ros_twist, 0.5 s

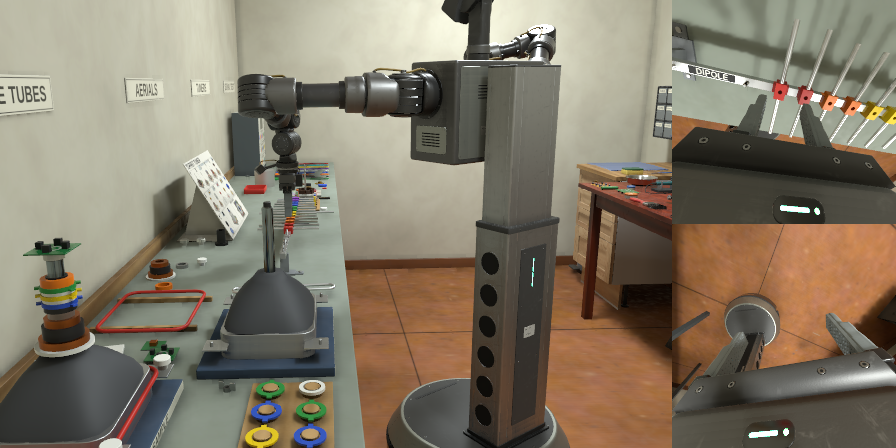R 397 -357 313, 0 0 -100, 11 -99 0, 110. L 412 420 136, 0 0 -100, 84 -54 0, 48. Base. Camera -1158 1314 516, 80 -55 -23, -57 -82 -2

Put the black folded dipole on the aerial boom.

right_twist: {linear: {x: 0.000, y: 0.000, z: 0.000}, angular: {x: 0.00, y: 0.00, z: 0.00}}
right_gripper: {position: 0.110}
left_twist: {linear: {x: -0.180, y: 0.158, z: 0.001}, angular: {x: -0.01, y: 0.00, z: 0.03}}
left_gripper: {position: 0.058}
cmd_vel: {linear: {x: 0.000, y: 0.000}, angular: {z: 0.000}}
